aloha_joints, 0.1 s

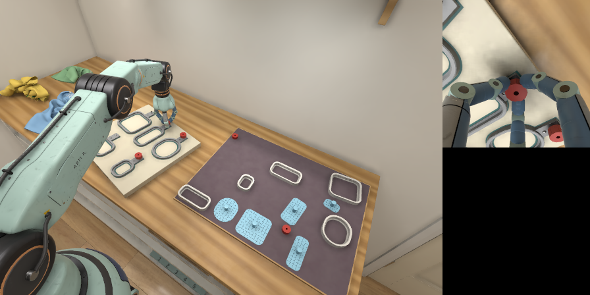R joints -23 71 38 -1 67 102, 639 277 869, -1 1 -100, 20 -98 -1, 20, tips 0 -17 146, 17 4 146, -15 12 146. Torso joints 318. Base. Camera 78 -337 1551, 60 34 -72, 53 -85 4
[-0.399, 1.247, 0.664, -0.021, 1.164, 1.780, 0.14, 0.000, -0.017, 0.146, 0.017, 0.004, 0.146, -0.015, 0.012, 0.146, 0.318, 0.000, 0.000, 0.000]

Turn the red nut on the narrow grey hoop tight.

[-0.400, 1.238, 0.681, -0.021, 1.156, 1.886, 0.04, 0.000, -0.001, 0.137, -0.008, 0.004, 0.135, 0.000, -0.008, 0.134, 0.318, 0.000, 0.000, 0.000]
